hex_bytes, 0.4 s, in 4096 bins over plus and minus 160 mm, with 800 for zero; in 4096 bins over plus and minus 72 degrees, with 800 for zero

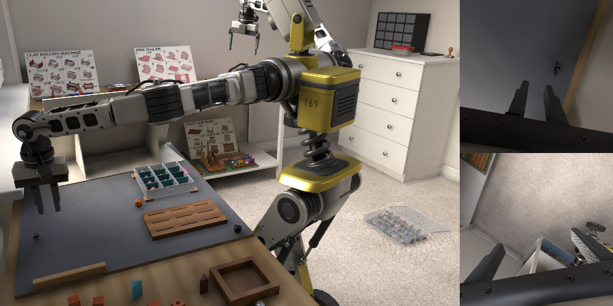R 58 217 1805, -10 99 11, 94 13 -31, 110. L -435 473 820, -1 100 5, -94 1 -33, 26. Base. Camera 551, 0 37 93, 100 -1 0

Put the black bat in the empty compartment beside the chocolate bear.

80080080080080080000090D9A38EB7FB83971EC36800800800
